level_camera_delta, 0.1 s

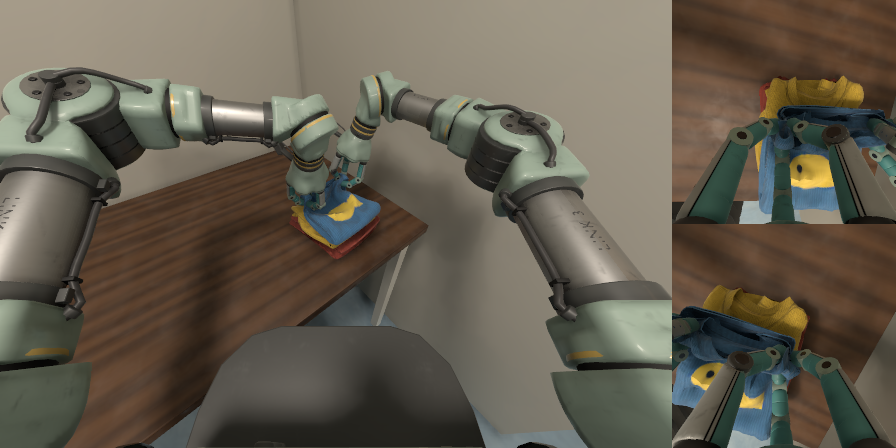R 11 370 546, -33 94 8, 82 25 51, 6, tips 0 -4 145, -1 12 145, -17 3 141. L -76 369 452, -14 94 32, 21 -29 93, 4, tips 0 11 146, 7 -4 147, -9 -8 141. Base. Head 0 45. Camera 1285, 0 71 70, 100 0 0

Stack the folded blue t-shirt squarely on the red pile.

R497516504501500501526t500528478i470470464m527491483 L495516503501500501526t500470479i463521462m524516479 B500500500
